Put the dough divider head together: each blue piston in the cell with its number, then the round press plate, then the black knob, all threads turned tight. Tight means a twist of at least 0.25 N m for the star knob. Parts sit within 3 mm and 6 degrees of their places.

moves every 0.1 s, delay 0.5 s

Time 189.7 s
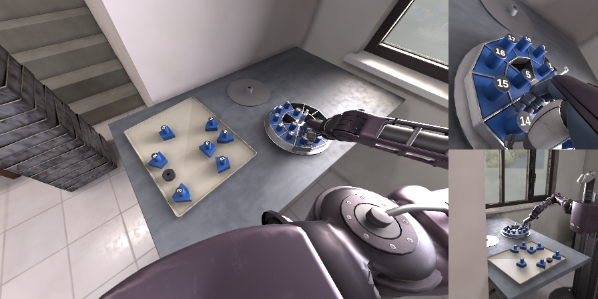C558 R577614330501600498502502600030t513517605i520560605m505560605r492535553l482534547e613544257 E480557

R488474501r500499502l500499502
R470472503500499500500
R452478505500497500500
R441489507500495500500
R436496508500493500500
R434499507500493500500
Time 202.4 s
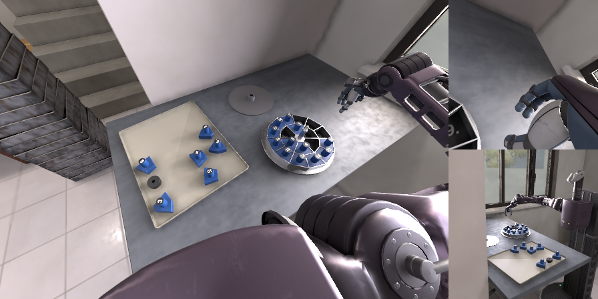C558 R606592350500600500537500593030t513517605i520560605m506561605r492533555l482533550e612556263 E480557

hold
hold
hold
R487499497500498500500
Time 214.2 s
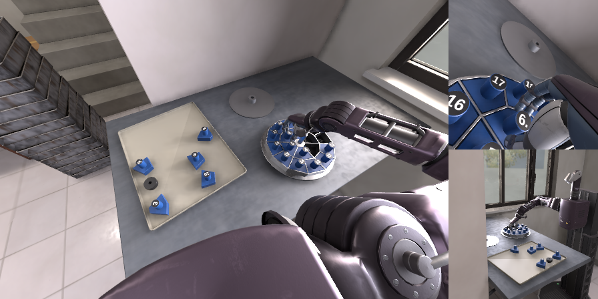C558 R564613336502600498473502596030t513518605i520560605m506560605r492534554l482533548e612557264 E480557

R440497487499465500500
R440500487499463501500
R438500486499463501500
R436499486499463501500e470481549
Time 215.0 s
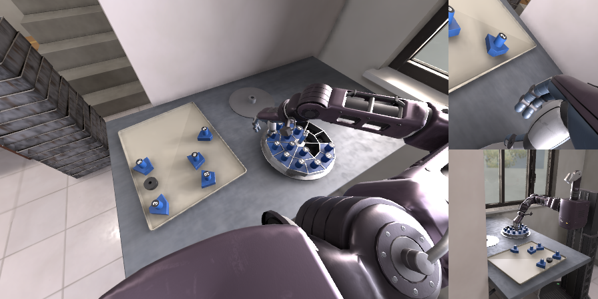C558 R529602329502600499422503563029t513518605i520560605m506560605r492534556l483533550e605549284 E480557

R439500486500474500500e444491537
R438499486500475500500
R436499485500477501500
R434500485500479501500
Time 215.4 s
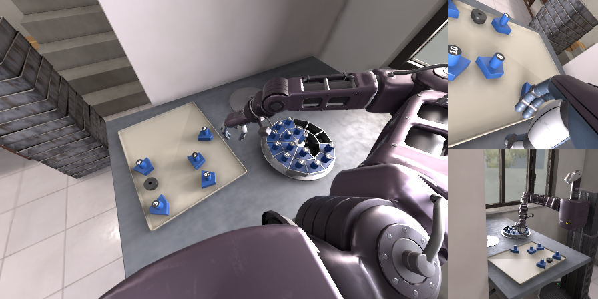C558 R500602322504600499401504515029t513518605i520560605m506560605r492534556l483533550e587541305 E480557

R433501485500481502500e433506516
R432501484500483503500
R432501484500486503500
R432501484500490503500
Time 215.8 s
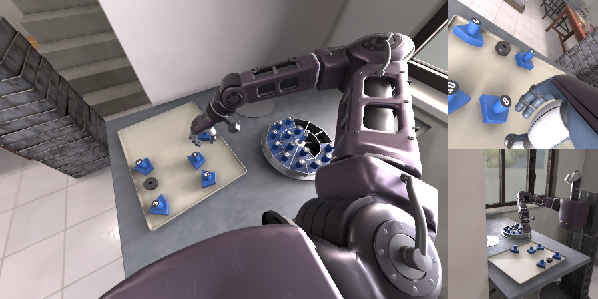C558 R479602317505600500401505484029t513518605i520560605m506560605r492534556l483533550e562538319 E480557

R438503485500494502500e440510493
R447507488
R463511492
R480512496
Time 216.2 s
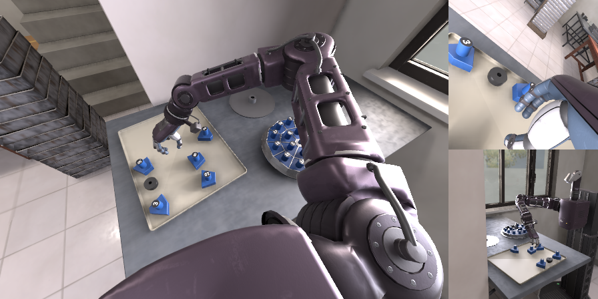C558 R452602312502600500408502461029t513518605i520560605m506560605r492534556l483533550e535542324 E480557

R493510499
hold
hold
R500500499
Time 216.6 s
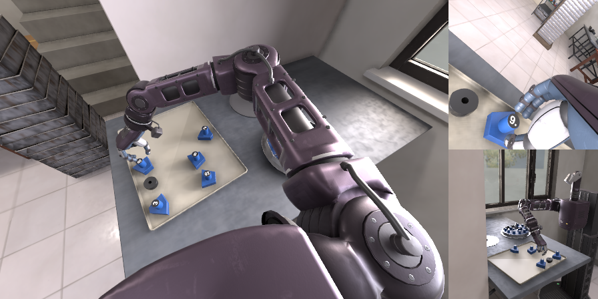C558 R431604307501600500411501455029t513518605i520560605m506560605r492534556l483533550e515546321 E480557

hold
hold
hold
hold
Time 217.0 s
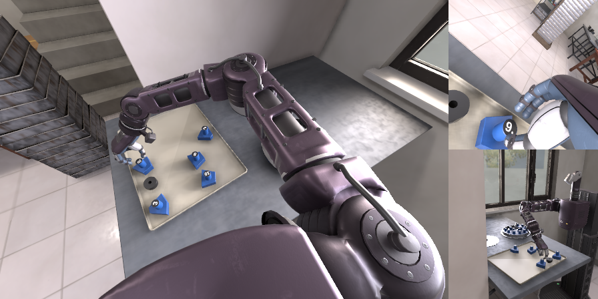C558 R429607307501600500410501456029t513518605i520560605m506560605r492534556l483533550e513548320 E480557

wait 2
R501505499
R501511499
R501515499
R500516499t500506500i499495500m500495500
R499514499
R499510499t500506500i500495500m500495500
R500504499t500505500i500495500m500495500
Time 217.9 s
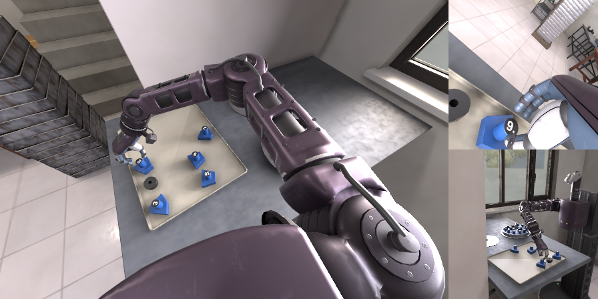C558 R429609307501600500410501456029t513518605i520560605m506560605r492534556l483533550e513549320 E480557

Rt500502500i500499500m500499500
Rt500507498i499498499m499497499r500500498l500500499
R500501499l500500498
Rt501509498i500496499m500495498r500500497
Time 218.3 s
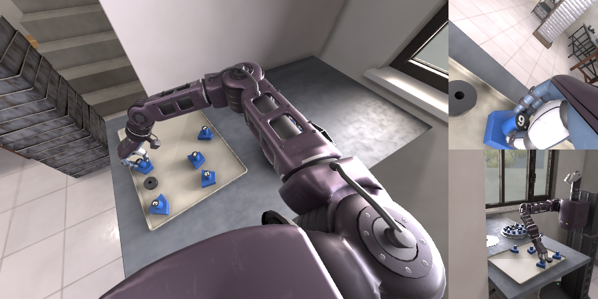C558 R429614307501600500410501456020t513523605i520556605m506556605r492534556l483533550e512553320 E480557

R500494499t501508498l500500498
R500483499r500500498l500500498
R505469500
R514456503i499496499r500500498l500500498e519472505
R529456506500503500500e533467507
R545468510501508498500e547469507
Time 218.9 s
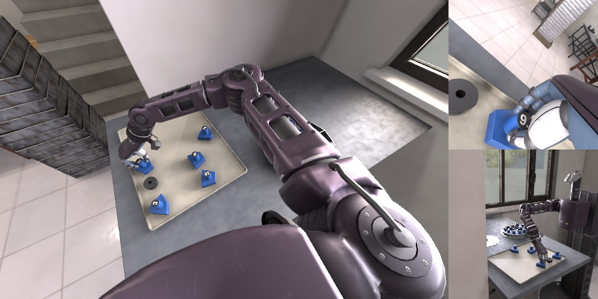C558 R429614307501600500410501456018t513524605i520555605m505555605r492534553l482533549e512553320 E480557

R557482513501514496500e555471504
R562492514501518496500r500501499l500501499e560475500
R563496515500520497500e561478495
R564499515500522498500
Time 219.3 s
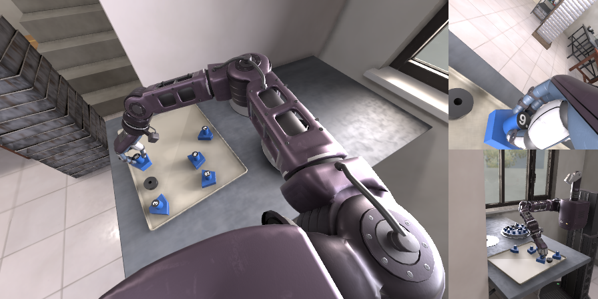C558 R435599308500600501410501457018t513524605i520555605m506555605r492534551l482533546e520543322 E480557

R564500515500522499500
R564500514500522499500
R563500514500522500500
R564500515500522500500e563508470
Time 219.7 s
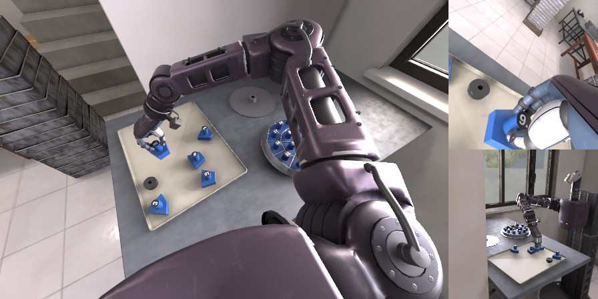C558 R455595313504600502403504475018t513524605i520555605m506555605r492534550l482534545e543533322 E480557

R564501515500522500500e563511464
R564500515500522500500e559516459
R564500515500522501500e555522454
R564500515500522501500
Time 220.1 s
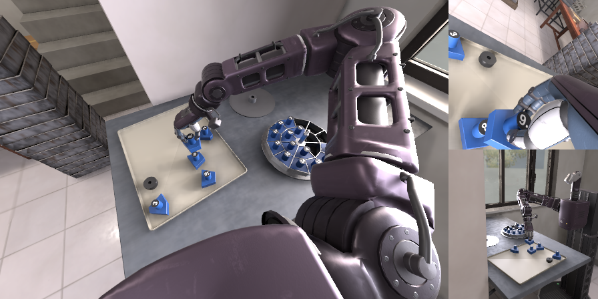C558 R481594319505600500400505505018t513524605i520555605m506555605r492535550l482534545e569532315 E480557

R564501515500522500500
R564501515501522500500
R565501516501522500500
R565501516501522499500
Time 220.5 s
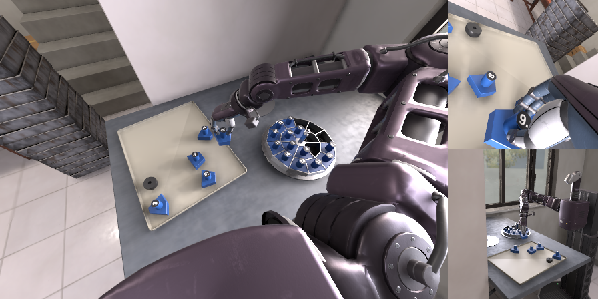C558 R507595326503600499407503535018t513524605i520555605m506555605r492535550l482534545e593538299 E480557

R565500516501523499500e514528459
R565500516501523499500
R564500515500522500500
R564501515500522499500
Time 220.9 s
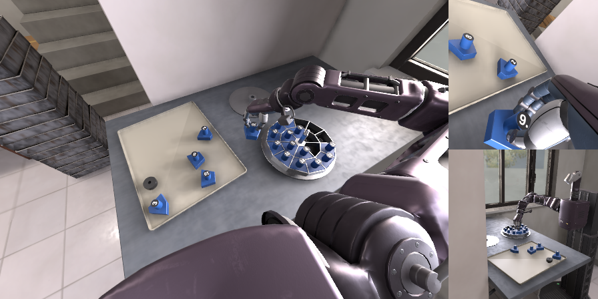C558 R532595331500600499421501562018t513524605i520555605m506555605r492535550l482534545e607550279 E480557

R565501516500521499500e502511483
R564501516500517499500e501508489
R557507514500512499500e500506494
R543517511500507499500
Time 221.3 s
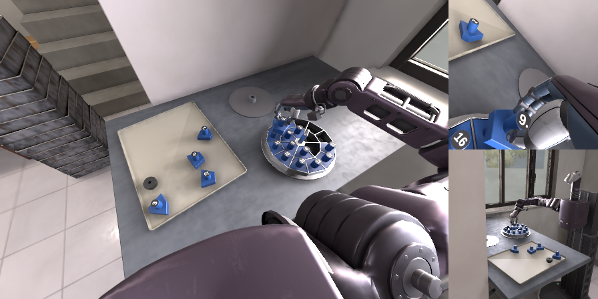C558 R558595338499600500444500583018t513524605i520555605m506555605r492535550l482534545e611559265 E480557

R526521507
R512518503
R503511500
hold
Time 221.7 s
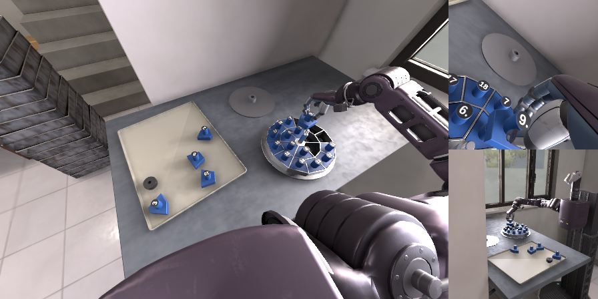C558 R583595344499600500466500594018t513524605i520555605m506555605r492535550l482534545e612563260 E480557

hold
hold
hold
hold
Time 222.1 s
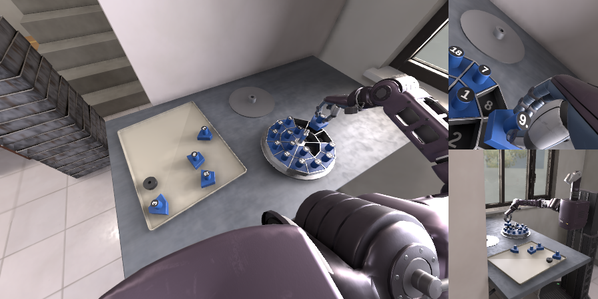C558 R593603346499600500470500595018t513524605i520555605m506555605r492535550l482534545e612563259 E480557

R498499501
hold
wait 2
R499502500500499499500
R499505500
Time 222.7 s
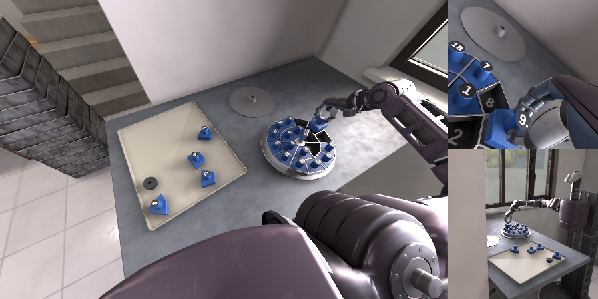C558 R593603346500600500470500595018t513524605i520555605m506555605r492535550l482534545e612563259 E480557

R499507500500499499500
R499508500
R499510500
R499512499
R499513499
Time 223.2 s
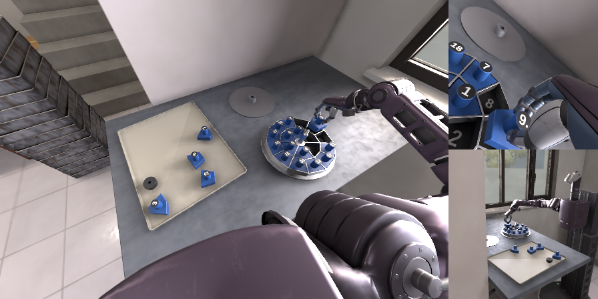C558 R593604346500600500469500595018t513524605i520555605m506555605r492535550l482534545e612563259 E480557

R499512500
R499509500e499505501
R499505500e499505501
Re500501499
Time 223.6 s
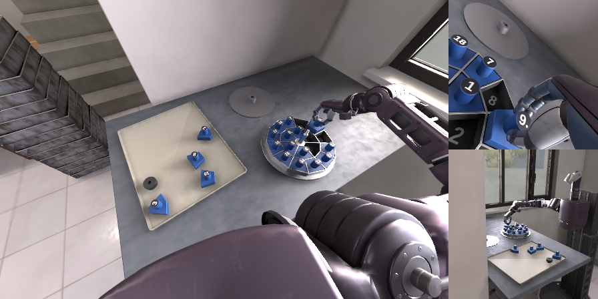C558 R593609346501600500469500595018t513524605i520555605m506555605r492535550l482534545e612563259 E480557

hold
hold
hold
Rt500504499i499498499m500498499
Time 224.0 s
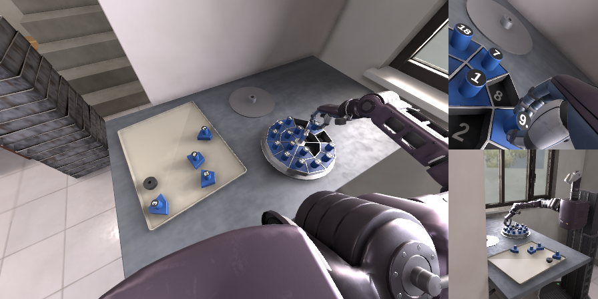C558 R593612347501600500469500595018t513524605i520554605m506555605r492535550l482534545e611564259 E480557

Rt500501500i500499500m500499500
Rt500498500i500502500m500502500
Rt500496500i500504500m500504500
Rt500494500i500506500m500506500r500500501l500500501
Ri500504500m500504500r500500502l500499503
Rt500498500
Rr500500502l500499503
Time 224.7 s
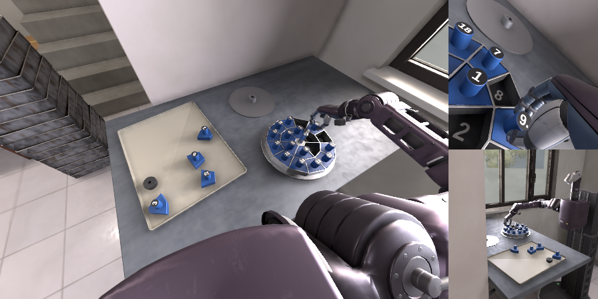C558 R593613346501600500469500595021t513522605i520556605m506556605r492535550l482534545e612563259 E480557

hold
Rr500500502l501500502
R498493500
R498482500r499500502
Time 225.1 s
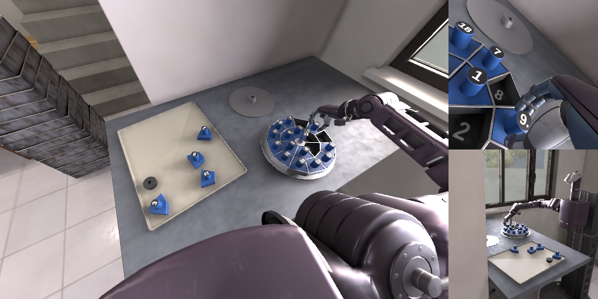C558 R593613346501600500469500595031t513518605i520561605m506561605r492535552l482533548e612563259 E480557

R487475499500497500500
R469473499500493500500
R451479499500485500500r500499501e498494515
R439488498500475500500
R435496498499468500500
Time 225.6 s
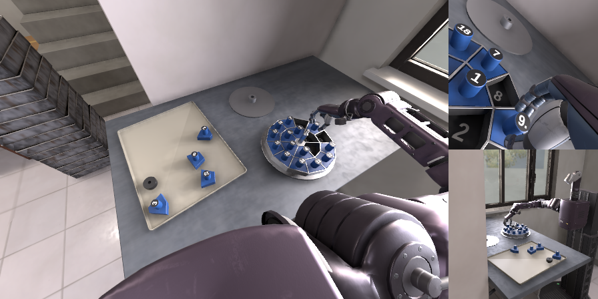C558 R593610346501600500469500595031t513518605i520561605m506561605r492535554l483533550e612563259 E480557

R435500498499466500500
R433500498499465501500
R433500497500464501500
R433501497500464501500
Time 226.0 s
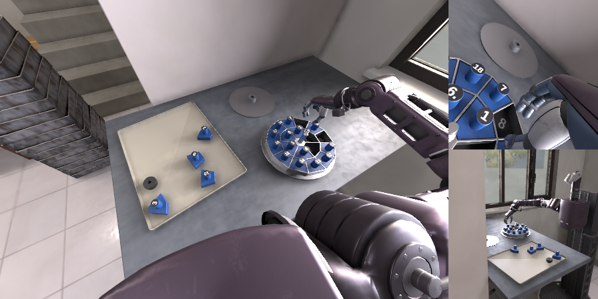C558 R576601346501600501451500587031t513518605i520561605m506561605r491534555l482533550e611560264 E480557

R433501498500464501500e469480551
R432500498500464501500e462485552
R431500497499464501500e455487551
R431500497500464501500
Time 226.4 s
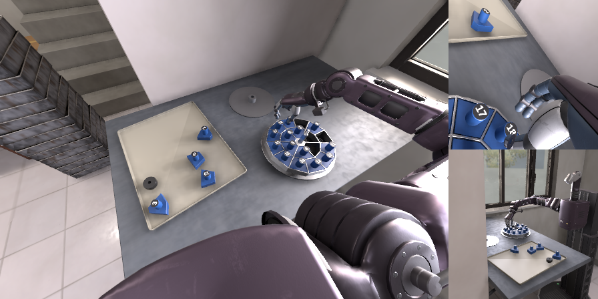C558 R550601345501600500416501554031t513518605i520561605m506561605r491534556l482533550e607550280 E480557

R433500498500465501500
R434500497500466501500
R433500497500466501500e434504535
R440503496500473500500e437505527
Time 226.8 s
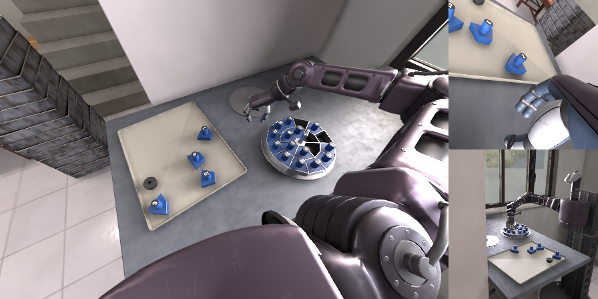C558 R520601344501600500400501500031t513518605i520561605m506561605r491534556l482533550e592542301 E480557

R450508497500483500500e449506517
R467511497501492500500
R483511498501497501500
R495508499
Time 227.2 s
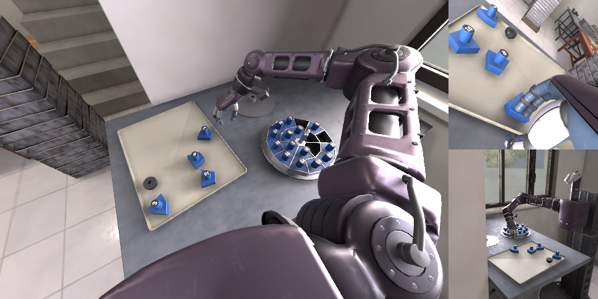C558 R497601344500600500409500459031t513518605i520561605m506561605r491534556l482533550e567542317 E480557

R499504499
hold
hold
hold
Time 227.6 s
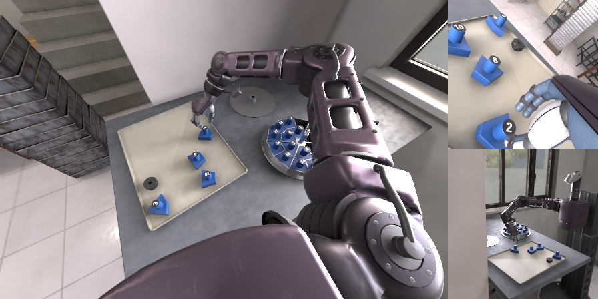C558 R482606343500600500417500444031t513518605i520561605m506561605r491534556l482533550e552545322 E480557

hold
hold
hold
R500500498
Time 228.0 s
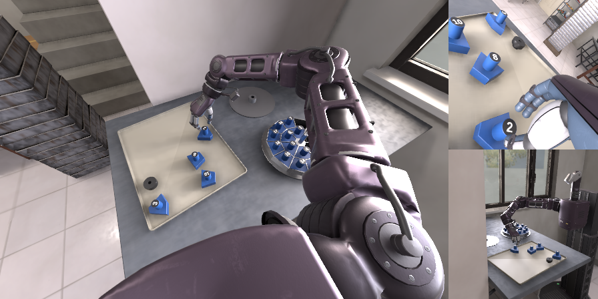C558 R482607343500600500417500445031t513518605i520561605m506561605r491534556l482533550e552546323 E480557

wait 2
R500499499
hold
R500500499
R500505499
R500510500
R499514500
R499516499t500506500i500495500m500495500
R499513499
